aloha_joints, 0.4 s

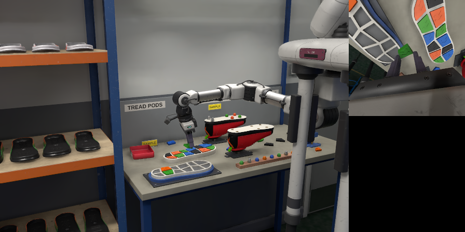R joints -22 99 -93 85 -84 101 14, 511 474 115, 11 -21 -97, 99 5 10, 34. Torso joints 630. Base. Camera -907 768 597, 96 -15 -23, -16 -99 -2
[-0.381, 1.722, -1.628, 1.492, -1.465, 1.759, 0.252, 0.31, 0.630, 0.000, 0.000, 0.000]

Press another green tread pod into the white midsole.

[-0.713, 1.678, -1.747, 1.074, -1.307, 1.825, 0.260, 0.21, 0.630, 0.000, 0.000, 0.000]
